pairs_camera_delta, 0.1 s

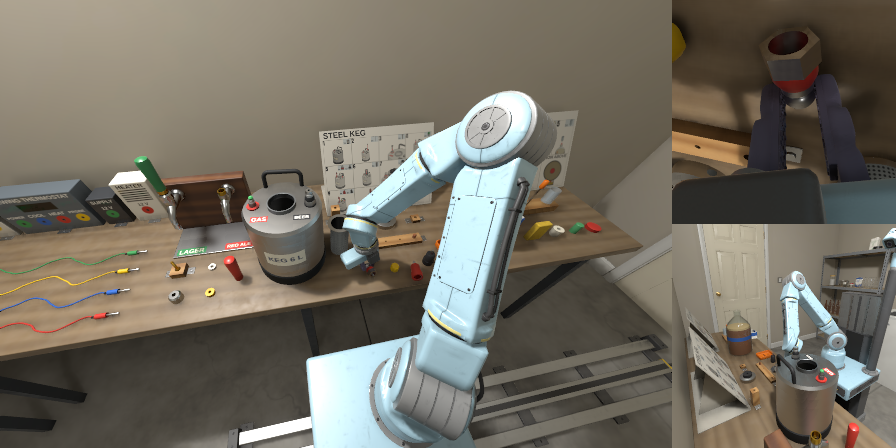R 104 122 723, 21 67 71, -88 44 -16, 18. Camera 634, 0 -68 -73

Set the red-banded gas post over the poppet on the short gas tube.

position x=+0 y=+0 z=+0 rotation rx=+0.1 ry=-0.1 rz=+0.0 grip=-18
